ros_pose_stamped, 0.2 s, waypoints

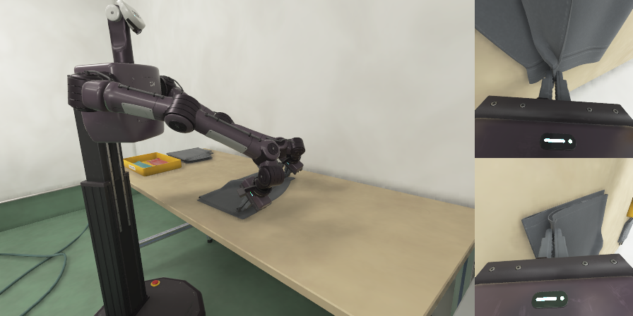R 489 -16 30, -56 40 -72, -62 37 69, 3. L 606 404 32, -26 59 -77, -71 43 56, 5. Base. Camera 743 -947 455, -27 93 -24, 96 26 -5
right_pose: {position: {x: 0.4895, y: -0.0159, z: 0.0299}, orientation: {x: 0.449, y: -0.813, z: -0.334, w: 0.162}}
right_gripper: {position: 0.0026}
left_pose: {position: {x: 0.6057, y: 0.4042, z: 0.0318}, orientation: {x: -0.412, y: 0.845, z: 0.341, w: 0.015}}
left_gripper: {position: 0.0046}
base: {forward: 0.0000, left: 0.0000, turn_left: 0.000}

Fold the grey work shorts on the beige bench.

right_pose: {position: {x: 0.4850, y: -0.0142, z: 0.0337}, orientation: {x: 0.450, y: -0.811, z: -0.336, w: 0.162}}
right_gripper: {position: 0.0216}
left_pose: {position: {x: 0.6055, y: 0.4041, z: 0.0320}, orientation: {x: -0.412, y: 0.844, z: 0.342, w: 0.015}}
left_gripper: {position: 0.0000}
base: {forward: -0.0001, left: 0.0000, turn_left: 0.000}
